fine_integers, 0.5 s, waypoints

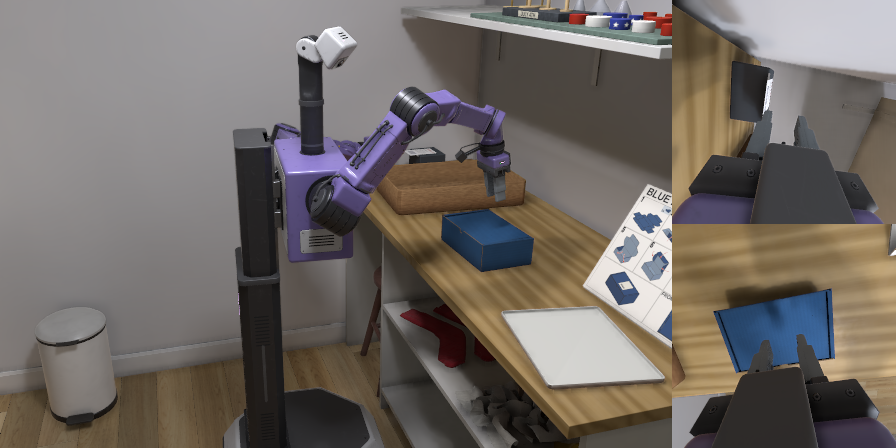R 556 -44 182, 18 2 -98, 14 -99 0, 36. L 478 780 111, 96 27 0, 0 0 100, 34. Base. Camera -175 -1677 778, 16 92 -37, 99 -17 -1
55641,-4375,18188,-31118,-2115,-2778,3600,47826,78037,11057,10720,14095,14103,3374,0,0,0

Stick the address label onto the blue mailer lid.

55628,-4424,18143,-31118,-2114,-2763,3600,48468,78663,8988,10690,14153,14147,3374,-2,0,-3
